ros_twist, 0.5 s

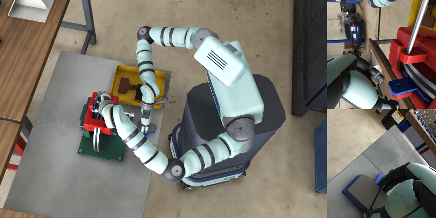R 428 -15 18, 2 3 -100, 44 90 4, 40, tips 13 12 105, 17 65 105, 4 65 106. L 641 -29 323, 61 -27 -75, 39 92 -3, 26, tips 12 -13 105, 12 -66 105, 5 -37 62. Base. Camera 622 639 1628, -17 -41 -90, -97 24 7

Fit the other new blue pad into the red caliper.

right_twist: {linear: {x: -0.005, y: 0.004, z: 0.085}, angular: {x: 0.02, y: 0.02, z: 0.00}}
right_gripper: {position: 0.025}
right_thumb: {thumb_x: 0.000, thumb_y: 0.000, thumb_z: 0.000}
right_index: {index_x: 0.000, index_y: 0.000, index_z: 0.000}
right_middle: {middle_x: 0.000, middle_y: 0.000, middle_z: 0.000}
left_twist: {linear: {x: 0.012, y: 0.003, z: 0.175}, angular: {x: -0.22, y: 0.21, z: -0.09}}
left_gripper: {position: 0.026}
left_thumb: {thumb_x: 0.000, thumb_y: 0.000, thumb_z: 0.000}
left_index: {index_x: 0.000, index_y: 0.000, index_z: 0.000}
left_middle: {middle_x: 0.000, middle_y: 0.000, middle_z: 0.000}
cmd_vel: {linear: {x: 0.000, y: 0.000}, angular: {z: 0.000}}
